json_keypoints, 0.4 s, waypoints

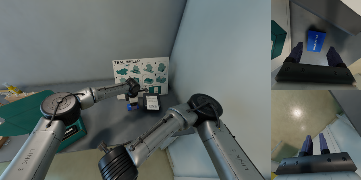R 250 40 898, 0 0 -100, 86 -50 0, 22. L 617 18 812, 0 0 -100, -97 -24 0, 73. Head 0 47. Camera 240 0 1356, 68 0 -73, 0 -100 0
{"right": {"points": [249.5, 40.4, 1018.3, 231.5, 50.7, 898.3, 268.1, 29.3, 898.4]}, "left": {"points": [617.4, 18.1, 932.2, 571.7, 7.2, 812.3, 662.3, 29.1, 812.0]}, "head": [-0.001, 0.821]}

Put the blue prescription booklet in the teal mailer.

{"right": {"points": [249.6, 40.4, 1018.4, 231.6, 50.6, 898.3, 268.2, 29.2, 898.5]}, "left": {"points": [617.4, 19.6, 893.7, 577.1, 10.0, 773.8, 657.0, 29.4, 773.6]}, "head": [0.002, 0.821]}
